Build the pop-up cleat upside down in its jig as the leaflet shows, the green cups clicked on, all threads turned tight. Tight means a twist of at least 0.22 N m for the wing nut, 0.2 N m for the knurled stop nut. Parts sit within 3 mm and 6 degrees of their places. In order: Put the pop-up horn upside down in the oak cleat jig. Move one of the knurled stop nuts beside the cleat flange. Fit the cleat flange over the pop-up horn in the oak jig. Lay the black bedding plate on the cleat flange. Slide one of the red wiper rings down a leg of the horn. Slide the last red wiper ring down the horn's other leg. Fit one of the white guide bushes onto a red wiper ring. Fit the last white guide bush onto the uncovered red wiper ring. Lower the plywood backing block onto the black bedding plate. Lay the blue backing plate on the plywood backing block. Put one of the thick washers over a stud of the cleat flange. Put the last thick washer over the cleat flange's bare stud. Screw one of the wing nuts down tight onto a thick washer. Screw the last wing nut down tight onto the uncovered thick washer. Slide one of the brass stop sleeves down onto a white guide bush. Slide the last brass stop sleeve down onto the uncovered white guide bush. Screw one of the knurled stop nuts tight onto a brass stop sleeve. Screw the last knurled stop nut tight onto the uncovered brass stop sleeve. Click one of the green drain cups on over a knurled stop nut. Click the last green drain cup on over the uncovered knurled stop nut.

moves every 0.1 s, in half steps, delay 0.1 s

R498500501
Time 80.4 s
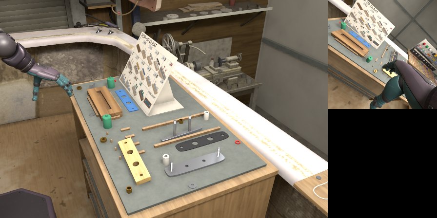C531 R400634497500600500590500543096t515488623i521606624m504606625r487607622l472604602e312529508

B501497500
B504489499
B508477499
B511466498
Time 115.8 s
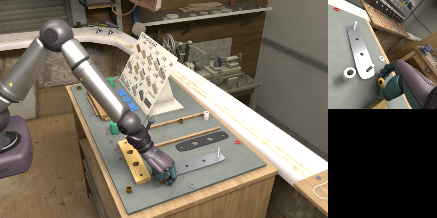C531 R500690448500600500590500457027t515524624i524566625m506565626r490543556l478542551e418575483

Rr500499504l501498503
Rt500501500l501498503
Rr500500502
R498490501500504500500r500500502l500500502
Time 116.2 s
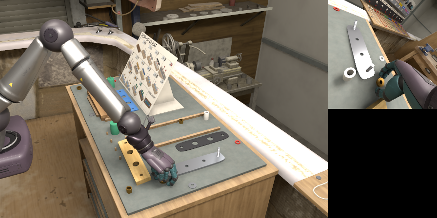C531 R500690448500600500590500457035t515522624i524572626m506572626r490540562l479539556e418575483

R501470504500510500500r500500502
R507454512500524500500r500500502l500500501
R512444523499544498500r500500502l500500501
R518440534498560497500l500500501
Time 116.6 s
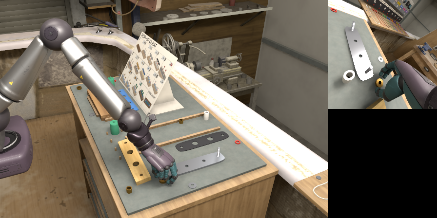C531 R500687449500600501588500452034t515522624i524572626m506571626r490540564l478539558e417576488

R524436542496570498500
R526434545495574496500
R526434545495574496500
R521452539495564496500
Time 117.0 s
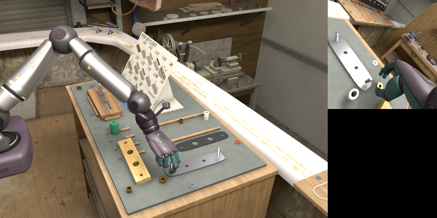C531 R503680453501600500571500429034t515522624i524572626m506571626r490540566l478539559e414591514

R513482528496548498500
R506504515497530500500
hold
R500506500500506500500
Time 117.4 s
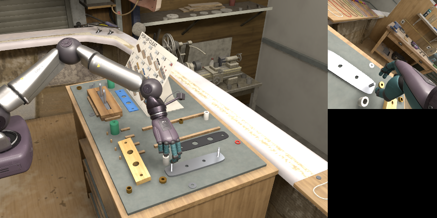C531 R507673459502600497542496409034t515522624i524572626m506571626r490540566l478539559e414604523

hold
hold
hold
R502516499t500503499i500498499m500498499
R503530500t501507499i499496500m500496499r500501499l501501499
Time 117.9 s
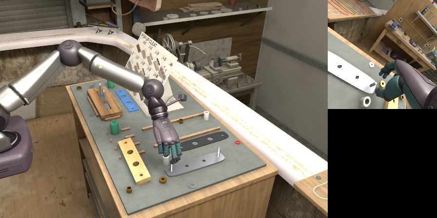C531 R507674460502600497540496408034t515522624i524572626m506571626r490540566l478539559e414605524

R503544500t500502500i500499500m500498500r500501500l501500500
R500548500t500504500i500498500m500498500r500500499
R499542498t499500500i500499500r500500501l500500501
R498532497t500505499i500497499m500497499r500500499l500500499
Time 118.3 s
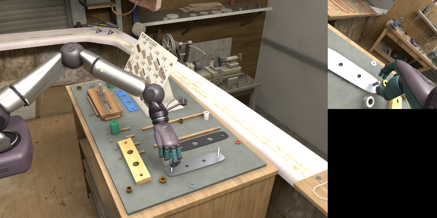C531 R508679460501600496540496408028t515526624i524569625m506569625r490541565l479539559e416608524

R498520497500502500500t500498500i500500501m500501500r500500501l500500501
Ri500501501
Rt500497501l500500501
hold
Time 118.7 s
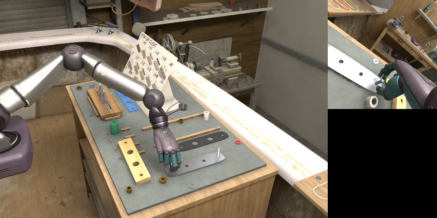C531 R507684460501600497539496408026t515527624i524568626m506568625r490540566l479539560e417610524

Ri500500499
hold
Rt500505500i500494500m500495500
Ri500496500
Rt500505500i500495500m500495500
Rt500504500i500495500m500495500
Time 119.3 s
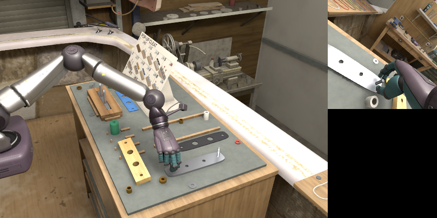C531 R507684460501600496539496408021t515529624i524564625m506565625r490540566l479539560e417610524

Rt500504500i500495500m500495500
Rt500504500i500495500m500495500
Rt500504500i500495500m500495500
Rt500505500i500495500m500495500
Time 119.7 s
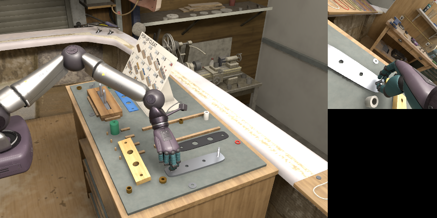C531 R507684460501600496539496408011t515533624i524559625m506560625r490540566l479539560e417610524

Rt500503500i500494500m500495500
Rt500499500i500495500m500495500
Rt500504498i499497498m500499499
Rt501511497i498496498m500498498r500500498l500501498
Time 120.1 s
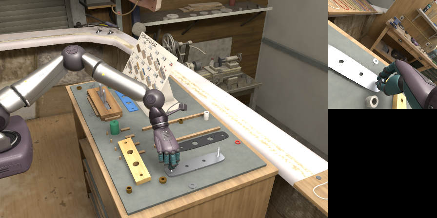C531 R507684460501600496539496408003t515536625i524554626m506554625r490540566l479539560e417610524

Rt502518494i498494497m499496497r500500497l501500497
Ri498493497r500500497l501501497
R500496497t502510497m500497499r500500497l501501497
R500486497m500499500r500500497
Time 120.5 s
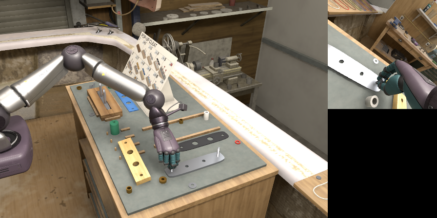C531 R507684460501600497539496408000t515540624i524555626m506551624r490540563l479539557e417610524

R502472499r500500497l500500498
R504456499t502510497i498491497r500500497l500500498
R504446499t502512496m500498499l500500498
R493452488500496500500t502513495i498489496r500501497l500501498e492476496
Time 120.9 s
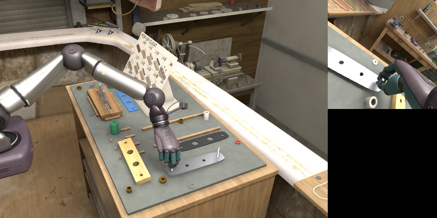C531 R508682460501600497539496408000t515539624i524555626m506551624r490540560l479540554e416609524

R481464474500492500500t502513495m500497498l500501498e489472496
R470480463500488500500t502514495i497487495
R465490456502488499500t502513495i497491496m500496498r499501499l500501499
R467498459500488500500
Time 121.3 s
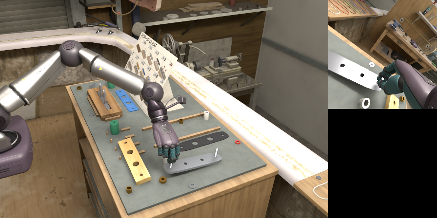C531 R506676457501600496542496409000t515542623i524554626m506550623r490541557l478541552e415605523

R471506464500492500500r500501499
R479512475500494500500r500501499
R488518487
R495520494
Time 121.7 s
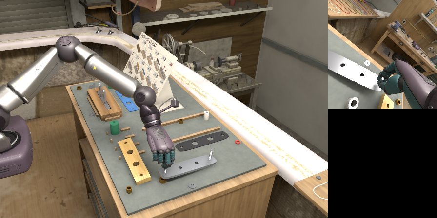C531 R502677452501600497547497412000t515543623i524555626m506550623r490542556l478542551e414600522

R498520497
R499514498
hold
hold
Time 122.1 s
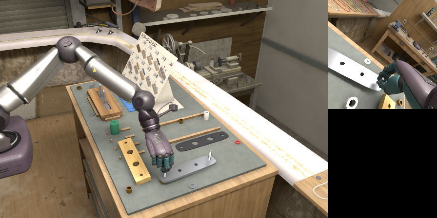C531 R501680451502600497547497412000t515543623i524554626m506550623r490543556l478542551e414601521

hold
R499504498t502509496i498493497m500499499r500500501
Rt501499499i499501499m501507501r500500503l500500502
R499502498t500487501i501511500m501515502r500498508l501497505
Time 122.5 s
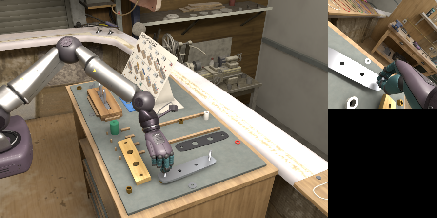C531 R501681451502600497547497412000t515543623i524554625m506550623r490543556l478542551e414601521

Rt500483502i501513500m501517502r500499506l501497507
Rt500485502i500512500m501517503r500499503
Rt500493501i499507500m500514502r500500502l500500503
Ri498504500m500511502r500500502
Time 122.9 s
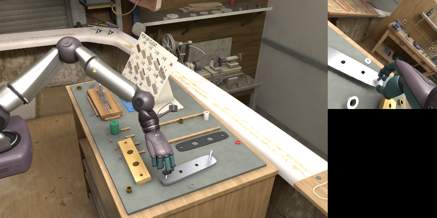C531 R501681451502600497547497412023t515528624i525568625m506564624r490541563l479539558e414601522

R499500498r500500502l500500501
Ri498499499m501505501
Ri498497499r500499501
R503492500i498495499m501503501
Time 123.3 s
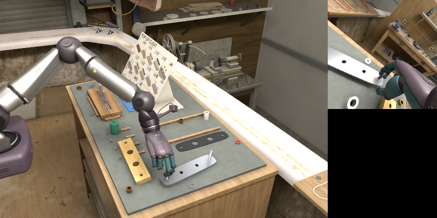C531 R501681451502600497547497412032t515525625i524573625m506571625r490541565l478539559e415601522

R510478503i498495500
R534470515i498494500m502502502
R565472534503500500500i498493499
R592478551i498492499m502501501
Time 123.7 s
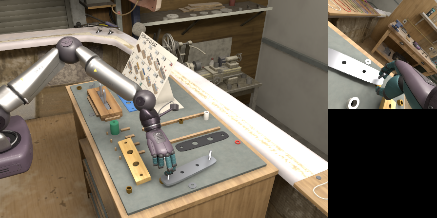C531 R502680452501600497547497412032t515525625i524573626m506571625r490540566l478539559e415601521

R607486560504498502500m502501500
R594498553i498492499m502501500e551552472
R566514536m502501500e541546477
R536522518503500500500i497493498m502501500e523536488
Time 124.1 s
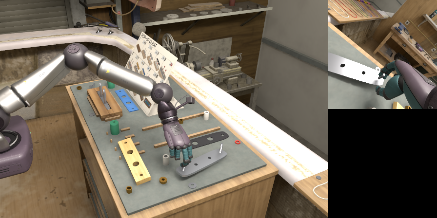C531 R518677460500600499548499412029t515525625i524570626m506570626r490540566l478539559e422607517

Rm502501500
R505506504i498493498
Ri498494498m503501500
hold
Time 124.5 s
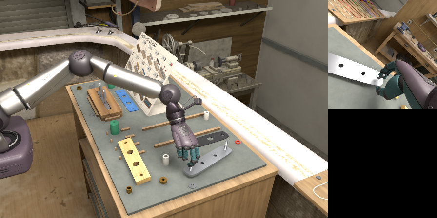C531 R522680463499600500547500412028t515525625i524568626m506569626r490540566l478539559e425612516

Rm503501499
hold
Rt500499500i500502501m500501500
Rt500491501i500512502m500506501r500499505l501500501
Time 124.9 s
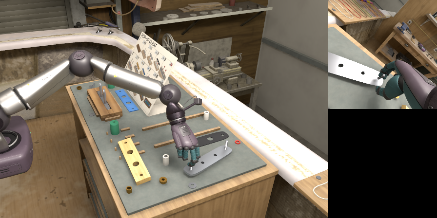C531 R523681463499600500547500412028t515525625i524568625m506568625r490540566l478539559e425612516

Rt500478501i499520502m499516502r499502527l501498514
Rt500469499i498527499m499528500r496528551l499510538
Rt500472497i499524497m499524500r497555548l494542546
Ri497516497m499521498r498562524l492562527
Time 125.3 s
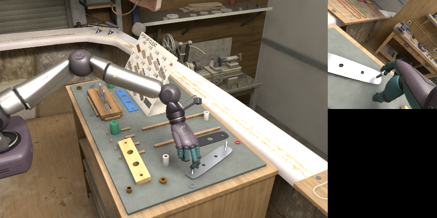C531 R523680463500600500548500412079t515499625i524594627m505591627r488553610l479542590e425612516

Rl494551503
Rr501517498l500521495
Rl500509495
R498492497t500516501i500489501m500488500r500489499l500492504
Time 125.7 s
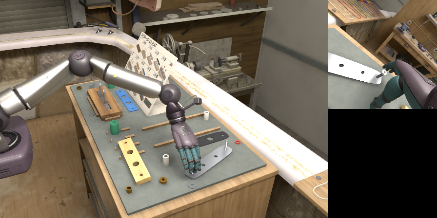C531 R523680463500600500548500412096t515488623i521606624m504606625r487606622l473600605e425612516

R499478498497500502500r500489500l500495503
R499480498494500505500i500487500m500488500r500489500l500494503
R500498500493500508500i500496500r500495500l500496501
R499516498493500508500t500501500i500499500m499500500r500495500l500497501
